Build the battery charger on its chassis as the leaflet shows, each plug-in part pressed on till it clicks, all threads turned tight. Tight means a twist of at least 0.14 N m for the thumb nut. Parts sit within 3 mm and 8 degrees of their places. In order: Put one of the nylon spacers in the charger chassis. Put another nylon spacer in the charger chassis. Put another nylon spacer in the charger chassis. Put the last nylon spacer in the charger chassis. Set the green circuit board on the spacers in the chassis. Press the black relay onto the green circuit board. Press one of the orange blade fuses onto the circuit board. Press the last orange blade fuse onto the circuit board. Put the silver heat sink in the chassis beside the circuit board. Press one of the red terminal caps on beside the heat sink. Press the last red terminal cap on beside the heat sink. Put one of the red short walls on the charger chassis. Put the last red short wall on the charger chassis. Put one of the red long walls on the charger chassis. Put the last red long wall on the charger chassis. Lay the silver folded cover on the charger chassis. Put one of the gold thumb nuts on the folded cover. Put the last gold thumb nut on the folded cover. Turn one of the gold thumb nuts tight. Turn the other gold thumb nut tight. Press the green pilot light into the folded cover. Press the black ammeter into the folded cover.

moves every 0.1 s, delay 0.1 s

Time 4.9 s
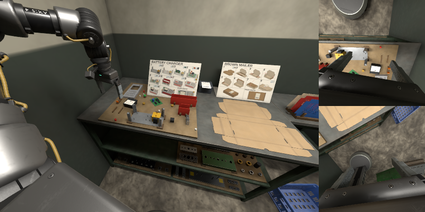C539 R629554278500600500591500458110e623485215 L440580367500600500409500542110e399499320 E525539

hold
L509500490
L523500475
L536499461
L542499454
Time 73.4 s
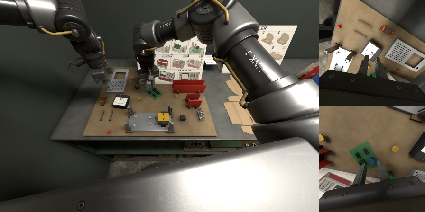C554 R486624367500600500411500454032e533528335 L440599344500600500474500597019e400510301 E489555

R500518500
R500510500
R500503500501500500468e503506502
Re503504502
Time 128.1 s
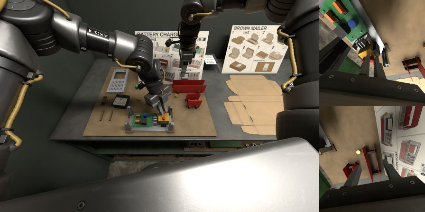C554 R531598375500600500500500600063e575512334 L506616319524594476571500571013e435521313 E489555

L499508500
L499507500
hold
hold
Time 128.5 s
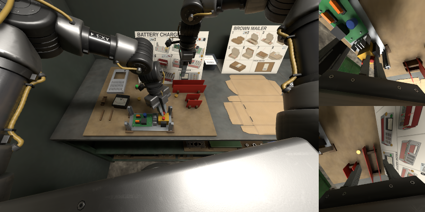C554 R531598375500600500500500600063e575512334 L506618319525594476571500571013e435523314 E489555

hold
L499502500
L499500500
L499499500
hold
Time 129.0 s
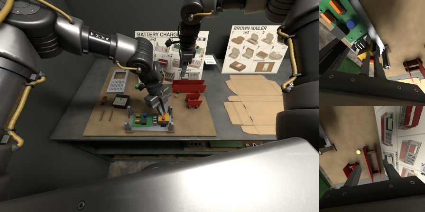C554 R531598375500600500500500600063e575512334 L506617318524594476571500571013e435522314 E489555

hold
L499499500500500500510
L499499500500500500508
hold
hold
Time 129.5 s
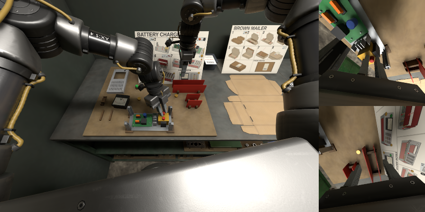C554 R531598375500600500500500600063e575512333 L505617319524594476570500571021e435522314 E489555

R504502491 L495491502500500501500
R511506476 L487477505502500502500
R518509463501500500500 L473470511505500505500
R522510455e539499490 L458474516507499508500
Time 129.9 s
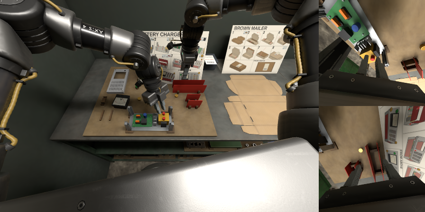C554 R536601364500600501500499600063e583512332 L498609322520596480570500571021e432516311 E489555

R524510451501500500465e539499488 L447481520509499509500
R523511451e536501488 L442484522509499509500
R521512454501500500460 L442485522509499510500
R520513458501500500464 L444485522509499510500e484475483
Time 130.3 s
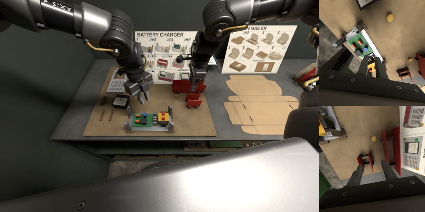C554 R545606345500600503500497600031e598513327 L475602331508599493569500572021e423505305 E489555

R516514467 L452487518508499509500
R509513482 L466490513506499506500
R503511494 L480495508503499504500
L491498505
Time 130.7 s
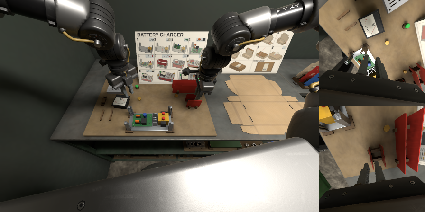C554 R549611339500600503500497600017e604516327 L463599335500600500568500573021e418499301 E489555

hold
hold
hold
L500500499
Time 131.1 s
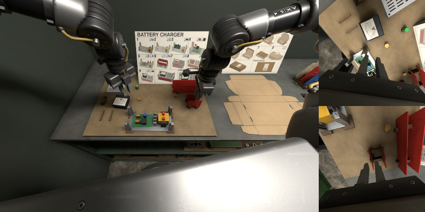C554 R548611339500600503500497600017e603516327 L462599336500600500568500573021e418499301 E489555

hold
R500507500499500500500
R501518499497500500500
R501525499
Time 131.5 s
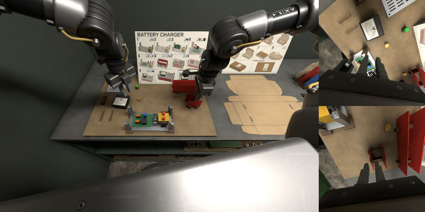C554 R549614339500600501500499600017e603518328 L463599335500600500568500573021e419499301 E489555

R500523499
R500515500
R500506499
R500501499500500500483
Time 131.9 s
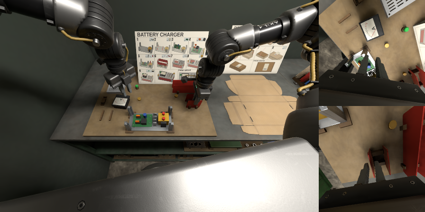C554 R549620338500600500500500600017e602523330 L462599335500600500568500573021e419499300 E489555

hold
hold
hold
hold
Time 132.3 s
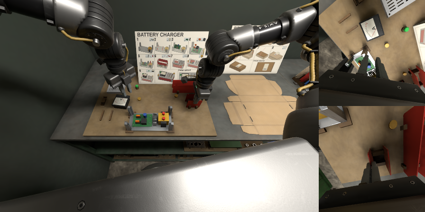C554 R549620338500600500500500600001e602523330 L462599335500600500568500573021e419499300 E489555

hold
R500489499e500489496
R500469499
R498450498500498500500
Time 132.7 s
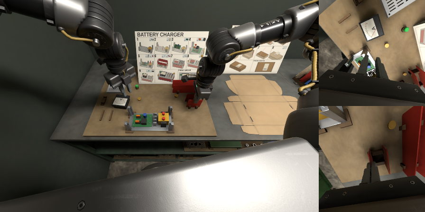C554 R549615338500600500500500600001e603519328 L462599335500600500568500573021e418499300 E489555

R496441496500495500500
R488449492500485500500
R478467486499471500500e483473493
R471483481499461499500
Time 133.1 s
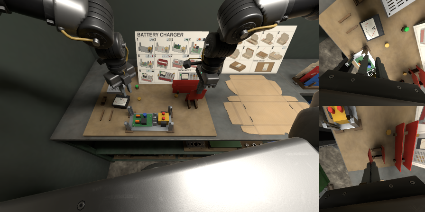C554 R543595334500600500472500596001e601506323 L462599335500600500568500573021e418499301 E489555

R468494479500458499500
R467498478500457500500
R468500478500458500500e469492507
R468500478500457500500e467491505
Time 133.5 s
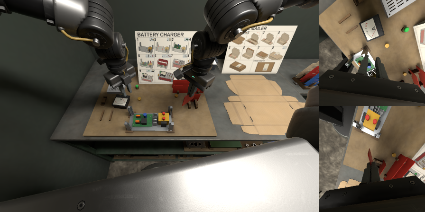C554 R532594327500600500428500569001e589502325 L462599335500600500568500573021e419499300 E489555

R468500478500458500500e466492504
R468500478499458500500e467494504
R470500479499460500500e467495503
R477504483499468500500
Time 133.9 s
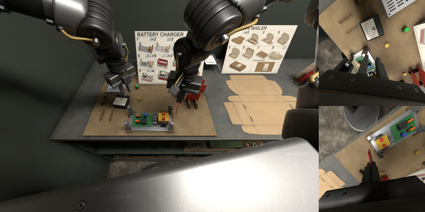C554 R518594317501600500401501511001e575499326 L463599335500600500568500573021e419499300 E489555

R486510490500481501500
R495511496500493501500
hold
R501501500500500500500
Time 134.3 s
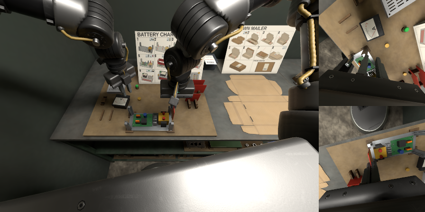C554 R515598315500600500400500500001e569501328 L462599335500600500568500573021e419499300 E489555

R500500500
hold
hold
hold
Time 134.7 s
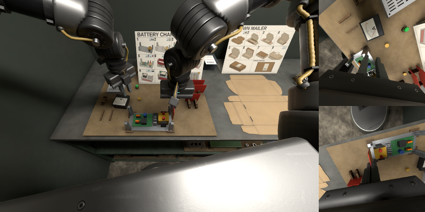C554 R515598315500600500400500500001e569501328 L463599335500600500568500573021e419499300 E489555

hold
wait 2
R500504500
R501508500
R501510499
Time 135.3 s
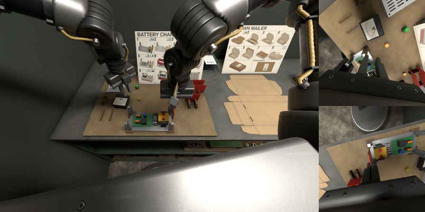C554 R515599315500600500400500500001e569502329 L462599335500600500568500573021e419499301 E489555

R501509500
R500514500
R500520500
R500524499
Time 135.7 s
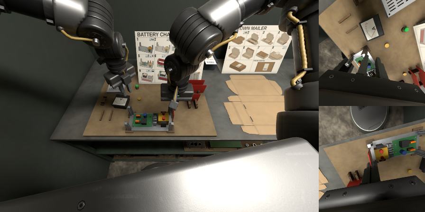C554 R515605315500600500400500500001e567506332 L462599336500600500568500573021e419499301 E489555

R500525500
R500525500e493518510
R500523500e493517508
R500518499e494513506
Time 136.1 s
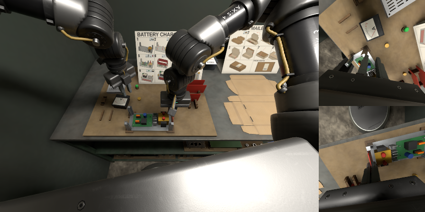C554 R516614315500600500400500500001e564514335 L462599335500600500568500573021e419499300 E489555

R500512499
R500506500
hold
hold
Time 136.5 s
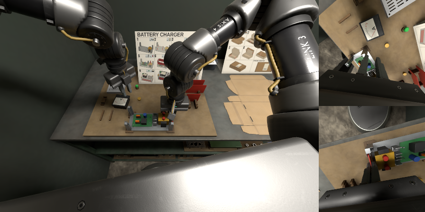C554 R516618315500600500400500500001e563517337 L462599335500600500568500573021e419499301 E489555

R500501500500500501510
R500501500500500500508
R500501500500500500500
hold
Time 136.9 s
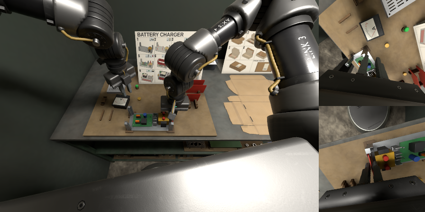C554 R516619315500600500400500500008e563517337 L462599335500600500568500573021e418499300 E489555

R500490500500501500500 L490499503
R502473501500502500500 L474499510
R508466508500510500500 L458500516
R516474517500523500505 L450500518e467510496
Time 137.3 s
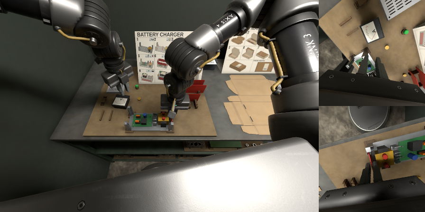C554 R517610317500600500400500506008e568511334 L453599339500600500568500573021e413499300 E489555

R523487525500533500503 L448500519e464515497
R528496529500537500500 L447500521e465517497
R529500529500537501500 L448501521e471516497
R528500529500537500500 L449500520e474517498
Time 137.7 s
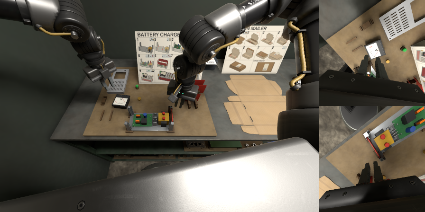C554 R526607326499600500411500546011e583510331 L435599346500600500568500573021e399506298 E489555

R527499528501538500503 L456500516e481513498
R527499528501538500500 L468499511
R528500528501537500504e525505493 L482500506
R529500529500537500500e522504493 L494499503
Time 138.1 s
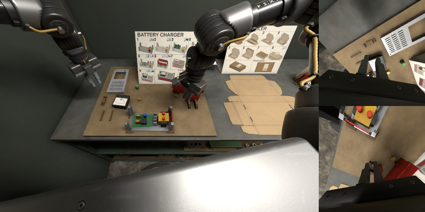C554 R537607337499600501446499584015e595513329 L419599352501600499568500573021e394509298 E489555

R528501528500536500500
R525503525501534500500
R519506519501526499500
R510509511500514499500
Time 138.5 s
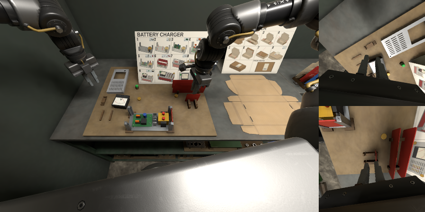C554 R547608348499600502493498600015e601516328 L418599352500600500568500573021e394509298 E489555

R503509504
hold
R500501500501500500500
hold
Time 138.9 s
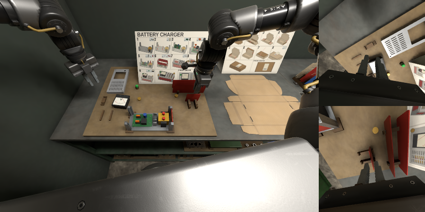C554 R549611350500600501500499600015e601517328 L418599352500600500568500573021e394509298 E489555

hold
R499512500499500500500
R499524500498500500500
R499526500
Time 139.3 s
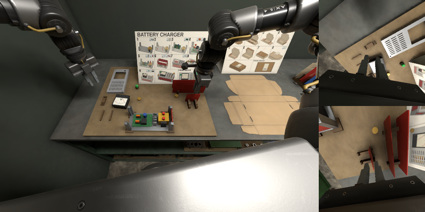C554 R549615350500600500501500600015e601521330 L418599352500600500568500573021e394509298 E489555

R500519501
R500510500
R500504499500500500485
R500500499
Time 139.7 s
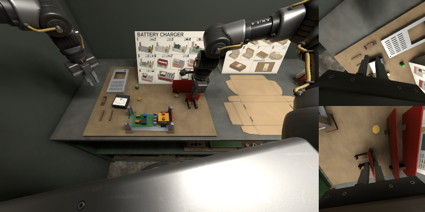C554 R549620350500600500500500600015e600524331 L418599352500600500568500573021e394509298 E489555

hold
hold
R500496500e500493498
R500480500
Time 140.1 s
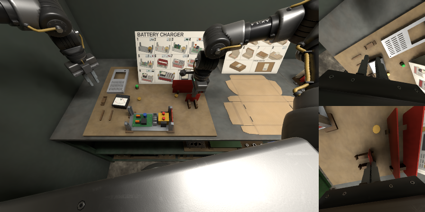C554 R549620350500600500500500600001e600523331 L418599352500600500568500573021e394509297 E489555

R499462499
R497448498500498500500
R492447496500495500500
R477457491500488500500e485470492
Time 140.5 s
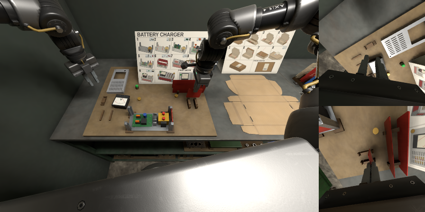C554 R547602349500600500498500600001e601512326 L418599352500600500568500573021e394509298 E489555

R462471485500481500500e470474499
R451485481500475500500e460482505
R446495479500472500500e455490509
R445500478500472500500e451493509 L499500500
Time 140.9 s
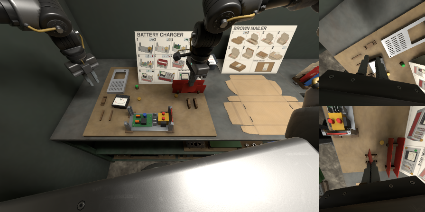C554 R530594342500600500466500594001e586504327 L418599352500600500568500573021e394509298 E489555

R446500478499472500500e450493507
R446500478499472500500e449494504
R446500478500472501500e448496501
R446500478500472501500e448497498
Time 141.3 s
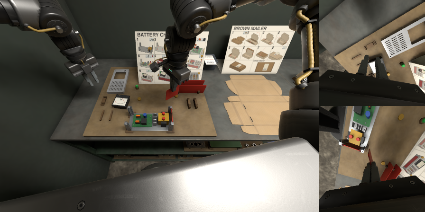C554 R508594334500600500433500574001e565502329 L418599352500600500568500573021e394509298 E489555

R446499479500472500500e448497495
R446499479500472500500e447498492
R446500478500472501500e447499489
R446500478500472501500e449498485
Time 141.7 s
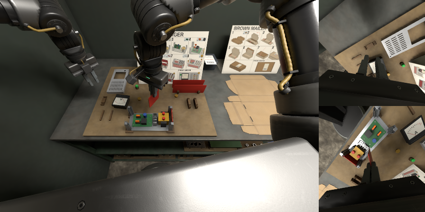C554 R486594325500600500410500543001e544501326 L418599352500600500568500573021e394509298 E489555

R446500478500472501500
R449500479500473500500
R454502481500476500500
R470507488500485501500
